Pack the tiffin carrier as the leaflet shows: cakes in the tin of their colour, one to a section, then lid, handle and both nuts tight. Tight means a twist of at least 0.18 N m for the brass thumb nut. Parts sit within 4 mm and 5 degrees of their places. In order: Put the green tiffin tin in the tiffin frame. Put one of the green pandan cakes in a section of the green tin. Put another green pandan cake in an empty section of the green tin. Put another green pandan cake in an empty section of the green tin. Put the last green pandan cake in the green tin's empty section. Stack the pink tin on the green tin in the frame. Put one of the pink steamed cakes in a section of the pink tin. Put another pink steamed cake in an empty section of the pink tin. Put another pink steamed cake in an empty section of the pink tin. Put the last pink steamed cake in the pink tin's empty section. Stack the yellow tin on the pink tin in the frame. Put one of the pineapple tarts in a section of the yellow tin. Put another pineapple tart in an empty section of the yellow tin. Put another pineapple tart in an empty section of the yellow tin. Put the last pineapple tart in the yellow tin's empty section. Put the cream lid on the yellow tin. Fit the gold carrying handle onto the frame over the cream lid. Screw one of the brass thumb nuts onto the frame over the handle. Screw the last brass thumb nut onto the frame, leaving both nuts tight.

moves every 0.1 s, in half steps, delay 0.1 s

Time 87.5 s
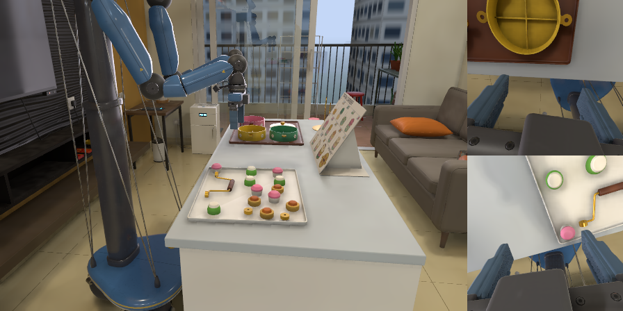C520 R503586579500600500474500404094e426545567 L502586685500600500474500404094e428552667

hold
R495500492
R490500482
R481498459
R471498434499500497500
R463498417 L498498499
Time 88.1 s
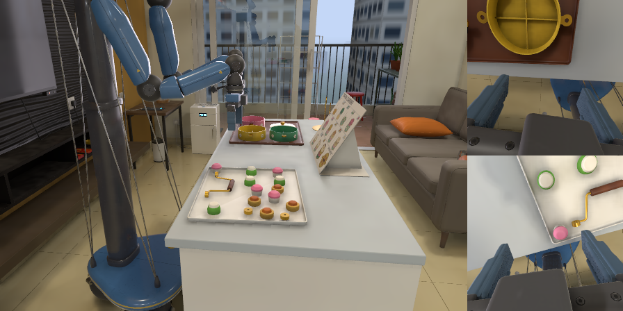C520 R499586571501600500474500404094e421547564 L502586685500600500474500404094e428552667

R458498406499500497500
R457498401
R455498400498500499500
R457498401497500498500
R457500401
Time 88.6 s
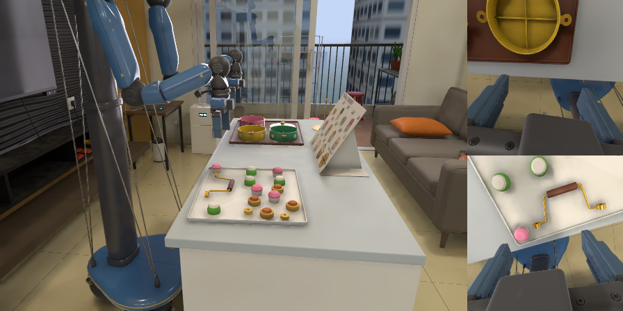C520 R486585544503600500474501404094e409550557 L502586685500600500474500404094e428552667

R459500405498500499500
R462498411499500497500
R469498430
R480498454
R491500477497500501500
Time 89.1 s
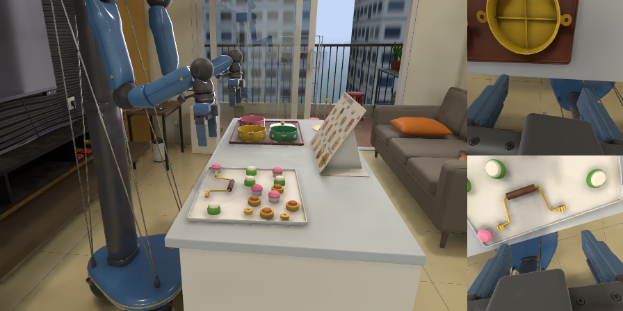C520 R477585524505600500474501403094e404551555 L502586685500600500474500404094e428552667

R497500493
hold
R500500500
hold
B499501498
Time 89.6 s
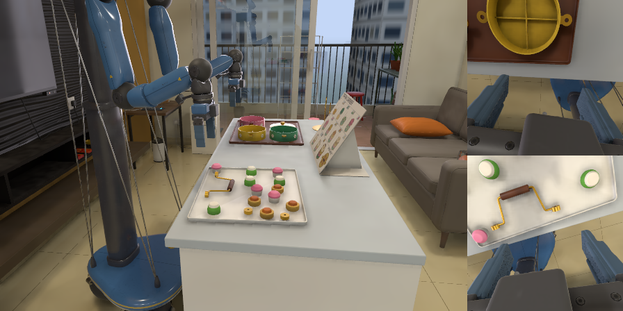C520 R476585523505600499474500403094e404551555 L502586685500600500474500404094e428552667

B498505492
B495510484
B493514476
B490519469
B488524462
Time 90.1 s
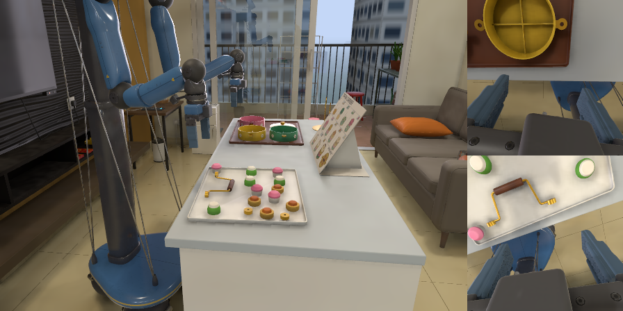C520 R468585523505600499467500406094e398551560 L505586683500600500467500406094e430552671

B487528455
B486531449
B484535443
B482538438
B481541433
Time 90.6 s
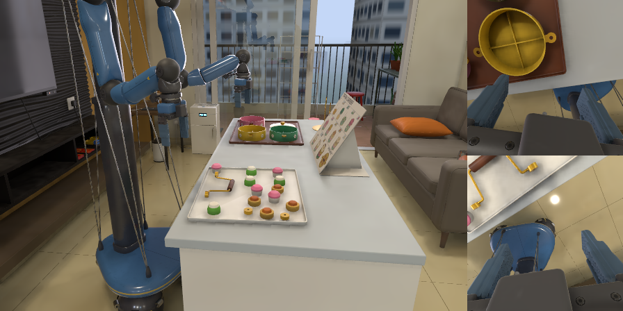C520 R445585528504600498449500414094e384551578 L513586677500600500449500414094e437552680

B481543430
B480545427
B479546425
B479547424
B480547424
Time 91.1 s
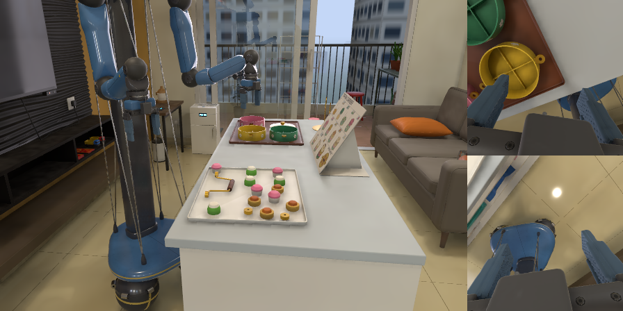C520 R415585542504600496427500432094e370551607 L522585667500600500427500432094e450552690

B480547425
B480546426
B480544428
B481542431
B482539435
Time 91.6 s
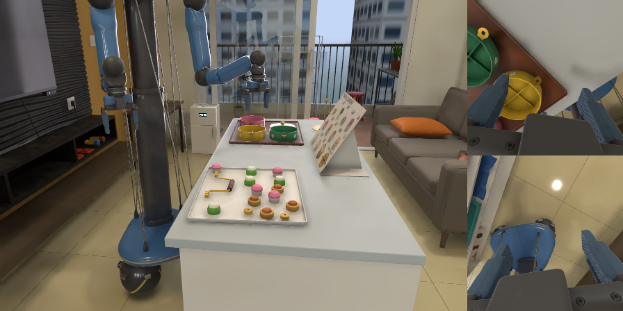C520 R391585564502600496411500455094e366551639 L528586654500600500411500455094e465552696

B483536440
B484533446
B486530451
B488526457
B489522464
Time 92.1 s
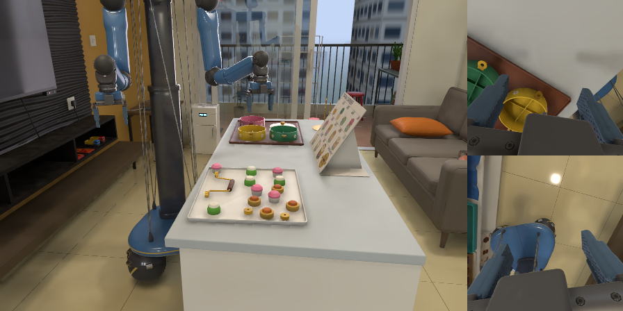C520 R378585583501600495404500474094e368551661 L530586644500600500404500474094e477552698

B491517471
B494512479
B496508487
hold
hold
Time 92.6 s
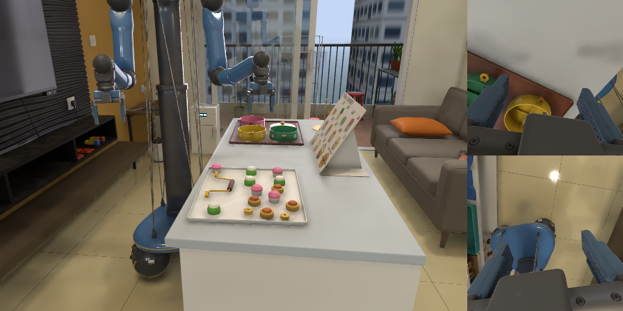C520 R374585590501600495402500480094e370551669 L530586640500600500402500480094e481552698

hold
L505504508498494499460
L513510520497486498460
L520518536498476499460
L526524548502468501500
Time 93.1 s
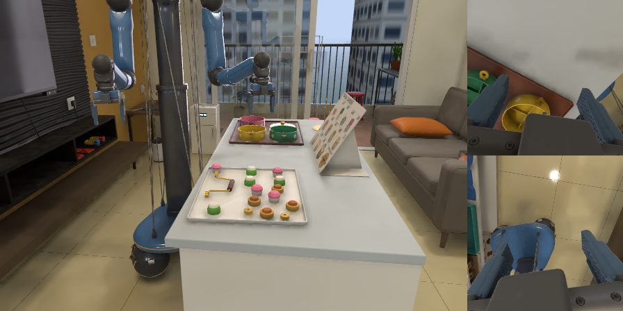C520 R374585590501600495402500480094e370551669 L533588644501600499405501470087e480552700

L529528554502464501460
L530528553502462501460
L530526553502462501467
L530526553500462500500
L529528554501462498500
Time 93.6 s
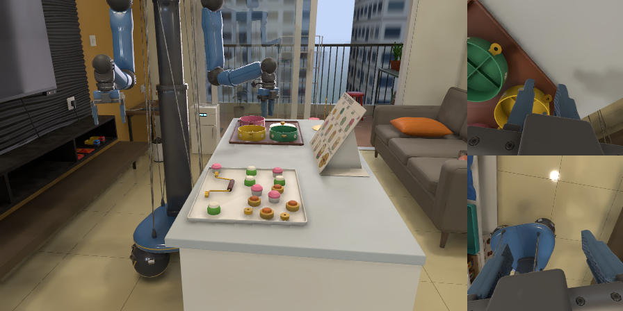C520 R374585590501600495402500480094e370551669 L541596658499600500421499439025e477552703

L529528554501464498500
L530528553500464500500
L530526553500462500500
L530526553501462498500
L530528553501464498500
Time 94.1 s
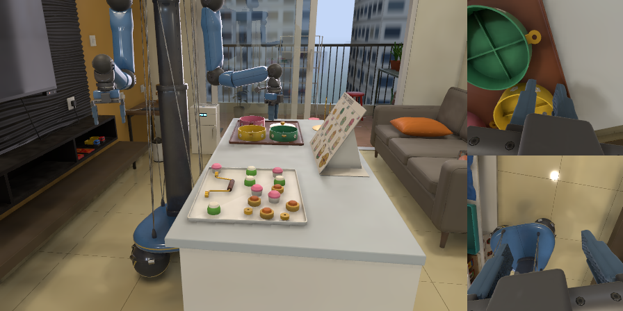C520 R374585590501600495402500480094e370551669 L550603673500600500448499415025e477552704

L530528553501464498500
L530526553500462500500
L530526553500462500500
L530526550503466499500
L522520540503474499500
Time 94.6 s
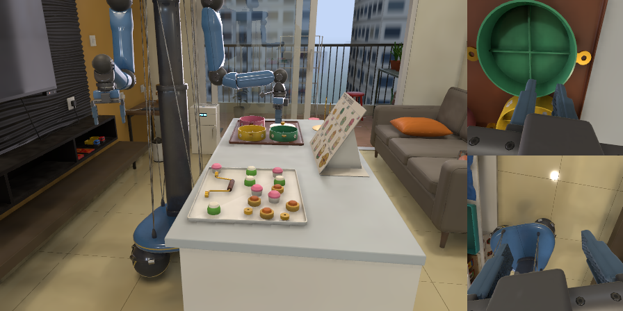C520 R374585590501600495402500480094e370551669 L559611687500600500480500402025e481552704

L514512526500482500500
L506506513500490500500
hold
hold
hold
L501508498
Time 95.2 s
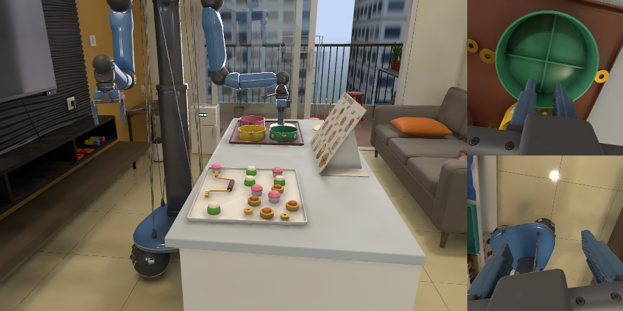C520 R374585590501600495402500480094e370551669 L561613691500600500489500401025e482552704

L501520498
L500536500
L499550502
L499554502
L502552501499500497475
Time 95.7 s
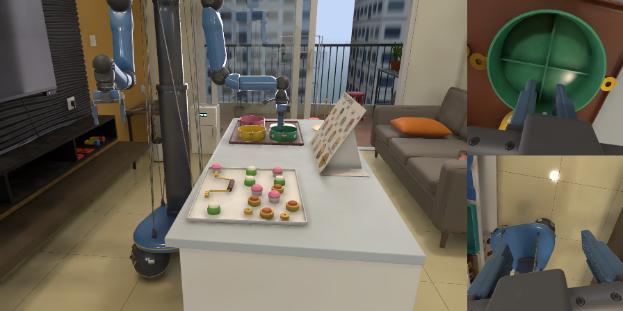C520 R374585590501600495402500480094e370551669 L561622691499600500488500401025e483552704

L502540501
L500526500500500500500
L500512500
hold
hold
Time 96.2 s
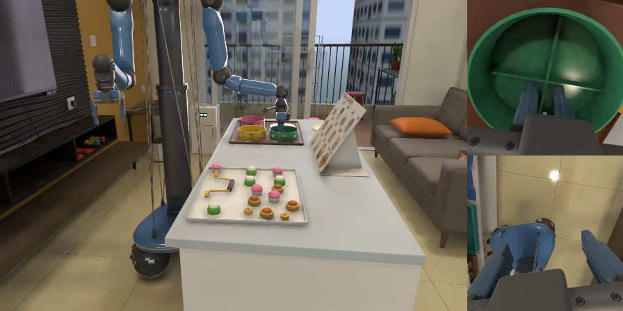C520 R374585590501600495402500480094e370551669 L561630691500600500488500401007e485552704

hold
hold
L500488500
L504474505
L523456517
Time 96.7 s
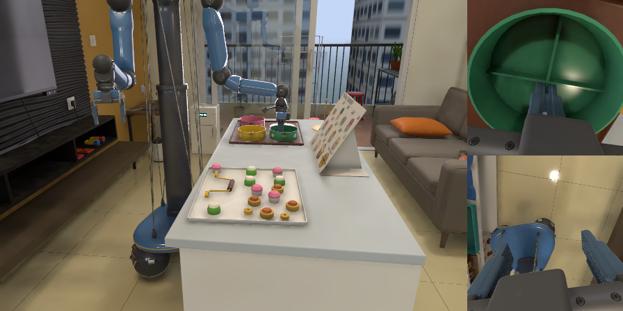C520 R374585590501600495402500480094e370551669 L561628691500600500488500401002e484552704

L541442529
L557432537
L563428543
L565426544
L563426543
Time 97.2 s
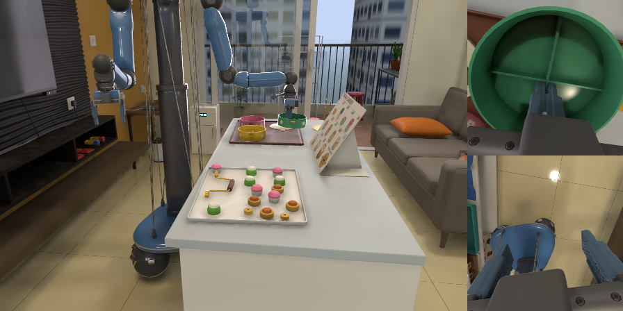C520 R374585590501600495402500480094e370551669 L576610701500600500488500401002e496550704

L563426543
L563424543
L563424543
L563426543
L562426544
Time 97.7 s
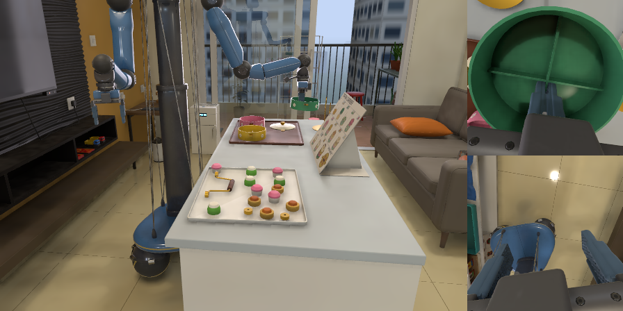C520 R374585590501600495402500480094e370551669 L594590712500600500488500401002e515543708

L563426543
L563426543
L563426543501498498500
L562424544
L563424543
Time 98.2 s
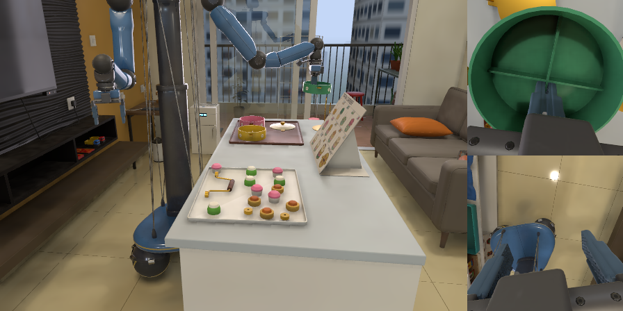C520 R374585590501600495402500480094e370551669 L612570723500600500489500401002e534529713

L563426543
L561426542
L560424543
L560424543
L558430539
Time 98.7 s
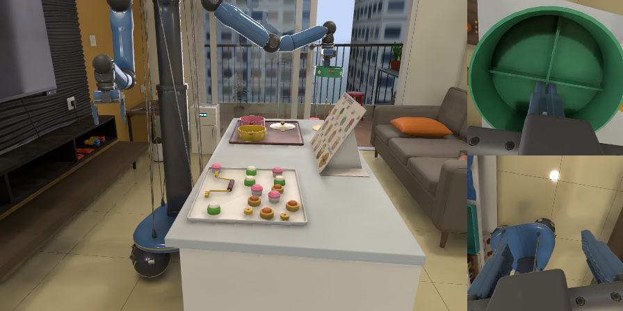C520 R374585590501600495402500480094e370551669 L629550735500600500489500401002e552507720

L551438535
L536454525
L520470513
L508486505
hold
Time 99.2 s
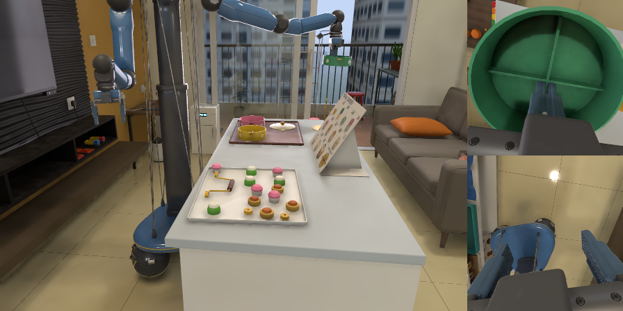C520 R374585590501600495402500480094e370551669 L638540741500600500489500401002e560488724

hold
hold
B501501497
B503503491
B504504488
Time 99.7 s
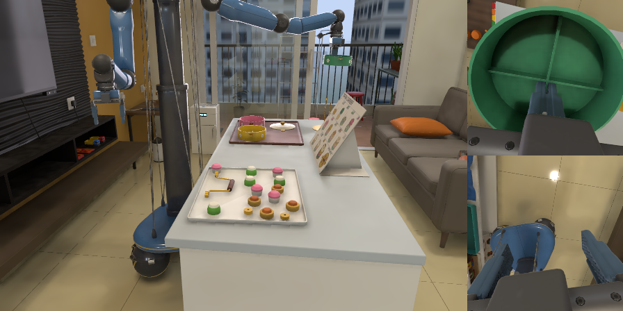C520 R373585591501600495402500481094e370551669 L639540738500600500488500401002e560488722

hold
hold
hold
hold
hold
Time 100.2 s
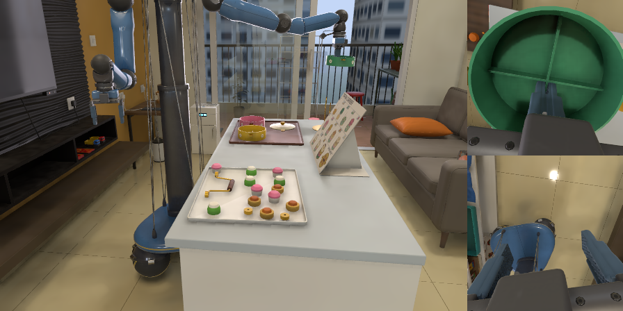C520 R372585590501600495402500483094e370551669 L640540734500600500487500401002e561488719

R500504500 L497502501
R501516498e500514500 L499514497e500514500
R501526498e500528500 L502526497e500526500
R498534499e500538500 L501532498e501534498
R498542499e500540500 L500538500e500538500
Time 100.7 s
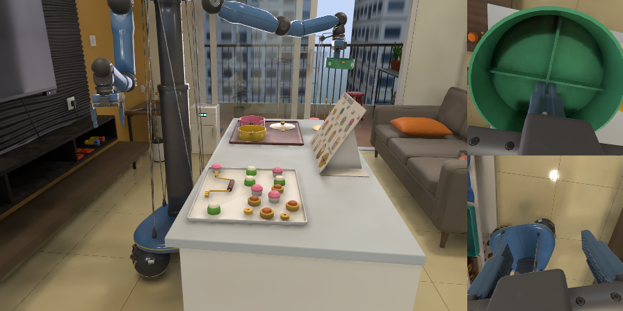C520 R372590590501600495402500483094e370556669 L640545734500600500487500401002e561494719

R499550502e501540503 L499546502e500542500
R499546502e501540503 L499544502e500542500
R499542502e499540502 L500540500e500540500
R498536499e500540500 L500536500e500540500
R498538499e500540500 L500536500e500540500
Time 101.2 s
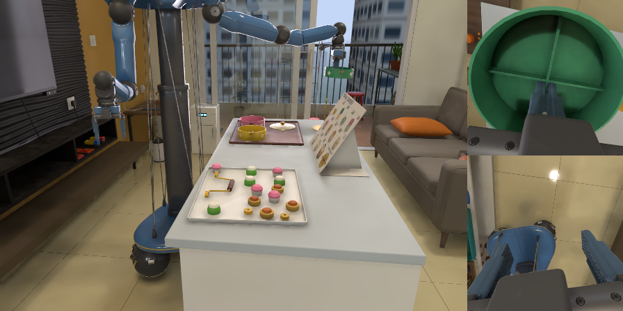C520 R372603591501600495402500483094e370567670 L640558734500600500487500401002e561505719

R500540500e500540500 L500538500e500540500
R500540500e500540500 L498536499e500540500
R500540500e500540500 L497536501e500540500
R498538499e500540500 L499536502e500540500
R499540502e500540500 L500538500e500540500
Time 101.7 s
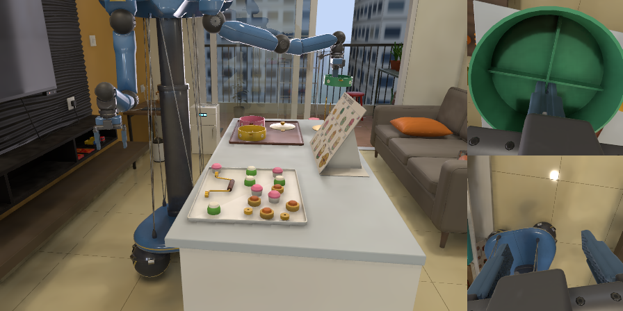C520 R372614590501600495402500483094e370578670 L640569734500600500487500401002e561516719

R500538500e500540500 L500536500e500538500
R500538500e500540500 L500536500e500538500
R498536499e500540500 L500534500e500540500
R497540501e500540500 L500538500e500540500
R500540500e500540500 L498538499e500540500
